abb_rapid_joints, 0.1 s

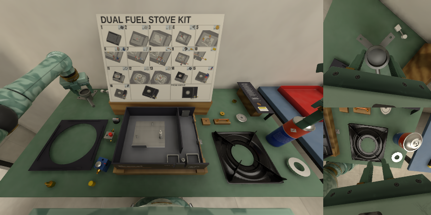R joints 82 93 -60 124 143 -126 57, 337 -430 257, 0 0 -100, 34 -94 0, 24. L joints 74 41 -57 54 90 -98 59, 638 435 105, 20 8 -98, 37 -93 0, 61. Torso joints 314. Base. Head 0 50. Camera 153 0 546, 64 0 -77, 0 -100 0
T_ROB_R: MoveAbsJ [82.1,93.3,-60.0,124.1,143.3,-126.2,56.6], vmax, fine, tool0;
T_ROB_R: g_MoveTo 24.4;
T_ROB_L: MoveAbsJ [74.4,41.0,-57.0,53.8,89.9,-98.3,59.4], vmax, fine, tool0;
T_ROB_L: g_MoveTo 61.3;
Set_torso [314.1];
Set_base [0.0,0.0,0.0];
Set_head [0.0,49.9];

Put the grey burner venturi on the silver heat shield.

T_ROB_R: MoveAbsJ [82.2,93.2,-59.9,124.0,143.5,-126.5,56.7], vmax, fine, tool0;
T_ROB_L: MoveAbsJ [72.1,50.6,-59.4,70.4,95.8,-101.3,68.3], vmax, fine, tool0;
T_ROB_L: g_MoveTo 51.2;
Set_torso [313.1];
Set_base [0.0,-0.1,0.0];
